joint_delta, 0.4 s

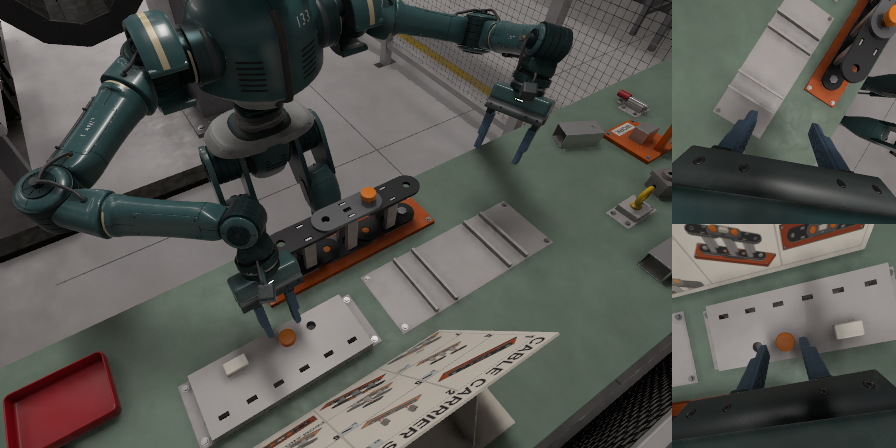R joints 73 51 -81 106 -119 76 56, 522 -221 73, 38 1 -93, 2 -100 -1, 42. L joints 57 64 -38 100 -86 96 -39, 466 314 188, 13 -36 -92, -94 -34 0, 72. Torso joints 408. Base. Camera 861 -312 746, -55 33 -77, 52 85 -1

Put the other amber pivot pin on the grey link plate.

R487490495481486485499500 L501499500499500500500500 B500500500
